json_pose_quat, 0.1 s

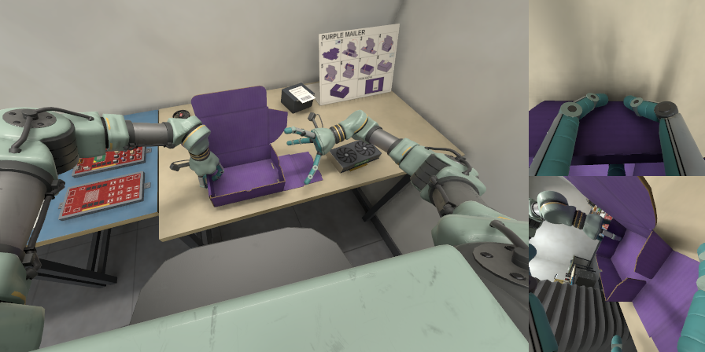R 514 -204 110, -3 94 -33, -1 -33 -94, 142, tips 0 -108 128, 95 55 129, -95 55 129. L 535 87 18, 5 1 -100, 82 57 5, 19, tips 0 20 146, 20 -12 149, -8 -6 141. Base. Head -13 55. Camera 96 -17 628, 55 -12 -82, -22 -98 0
{"right": {"position": [0.514, -0.204, 0.110], "rotation": [0.579, -0.815, -0.005, 0.017], "gripper": 0.142, "thumb": [0.000, -0.108, 0.128], "index": [0.095, 0.055, 0.129], "middle": [-0.095, 0.055, 0.129]}, "left": {"position": [0.535, 0.087, 0.018], "rotation": [0.020, 0.464, 0.885, 0.016], "gripper": 0.019, "thumb": [0.000, 0.020, 0.146], "index": [0.020, -0.012, 0.149], "middle": [-0.008, -0.006, 0.141]}, "base": [0.000, 0.000, 0.000], "head": [-0.221, 0.964]}

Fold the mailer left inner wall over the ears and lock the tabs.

{"right": {"thumb": [0.000, -0.109, 0.127], "index": [0.098, 0.057, 0.126], "middle": [-0.098, 0.057, 0.126]}, "left": {"position": [0.535, 0.087, 0.016], "rotation": [0.021, 0.465, 0.885, 0.017], "gripper": 0.004, "thumb": [0.000, 0.016, 0.145], "index": [0.014, -0.013, 0.148], "middle": [0.000, 0.001, 0.137]}, "head": [-0.219, 0.963]}
